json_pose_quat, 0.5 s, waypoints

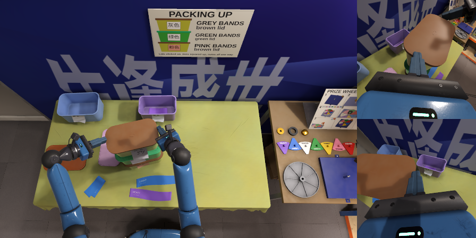R 708 -34 1194, 70 45 -56, 54 -84 0, 0. L 650 223 1198, 52 -69 -50, -79 -61 2, 0. Base. Camera 332 -127 2247, 38 1 -93, 2 -100 0
{"right": {"position": [0.708, -0.034, 1.194], "rotation": [0.133, -0.848, -0.246, -0.450], "gripper": 0.000}, "left": {"position": [0.650, 0.223, 1.198], "rotation": [0.229, 0.779, -0.379, 0.444], "gripper": 0.000}, "base": [0.000, 0.000, 0.000]}

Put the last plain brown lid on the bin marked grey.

{"right": {"position": [0.711, -0.044, 1.216], "rotation": [0.137, -0.854, -0.252, -0.433]}, "left": {"position": [0.647, 0.235, 1.215], "rotation": [0.232, 0.786, -0.382, 0.428]}}
